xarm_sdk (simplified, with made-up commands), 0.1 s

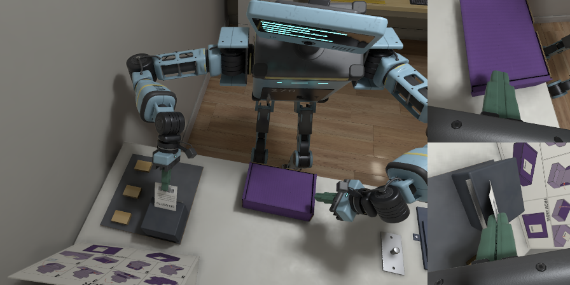R 554 -432 971, 67 -9 -74, 73 -11 67, 0. L 547 50 954, -34 -61 -72, -88 48 1, 0. Base. Camera 924 -173 1812, -54 -12 -83, -11 99 -7
right.set_servo_cartesian([553.8, -432.2, 971.4, 137.7, -0.3, 81.8])
right.set_gripper_position(1)
left.set_servo_cartesian([546.7, 50.1, 953.9, 179.3, -44.0, -118.1])
left.set_gripper_position(0)
base.move(0.0, 0.0, 0.0)

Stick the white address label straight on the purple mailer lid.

right.set_servo_cartesian([551.3, -431.6, 996.5, 137.6, -0.3, 81.7])
right.set_gripper_position(0)
left.set_servo_cartesian([546.5, 50.1, 954.1, 179.3, -44.0, -118.1])
left.set_gripper_position(1)
